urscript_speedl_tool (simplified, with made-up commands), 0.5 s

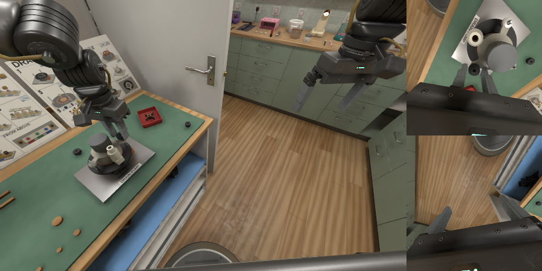R 296 235 313, 0 100 0, -100 0 -6, 110. L -267 358 331, 0 100 0, -98 0 18, 31. Camera 1360, 0 74 67, 100 0 0

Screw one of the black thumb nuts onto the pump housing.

right: speedl(in_tool([0.000, 0.000, 0.000, 0.00, 0.00, 0.00]), a=5)
right: rq_move(0)
left: speedl(in_tool([0.000, 0.000, -0.001, 0.00, 0.00, 1.82]), a=5)
left: rq_move(210)
